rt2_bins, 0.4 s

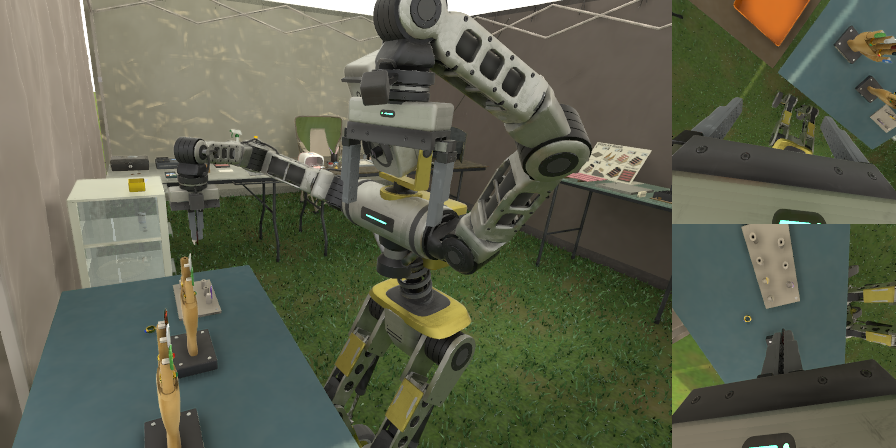R 455 -281 238, 0 0 -100, -99 15 0, 3. L 390 330 478, 0 0 -100, 28 -96 0, 110. Base. Camera 716 672 612, -55 -76 -33, -82 57 5

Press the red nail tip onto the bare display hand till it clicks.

0 154 192 165 128 128 127 255 128 128 128 128 128 128 0 128 128 128
